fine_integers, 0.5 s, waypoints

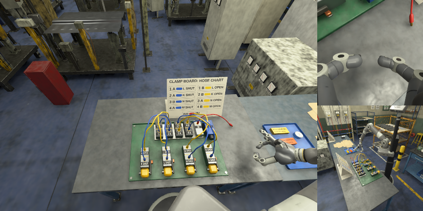R 581 -42 108, 0 64 -77, 100 4 3, 28, tips 0 -27 157, 30 125 157, 0 25 160, -30 124 157. Base. Head 39 52. Camera -2 203 896, 48 39 -78, 63 -77 0
58145,-4198,10801,-17790,-18734,-6769,2819,0,-2687,15741,3034,12476,15690,0,2462,15990,-3034,12426,15682,0,0,0,6869,9001

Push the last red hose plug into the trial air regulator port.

71634,9383,9953,-15065,-22321,-4461,2826,0,-2722,15769,3034,12476,15689,0,2490,15999,-3034,12453,15658,32,0,4,6841,9001
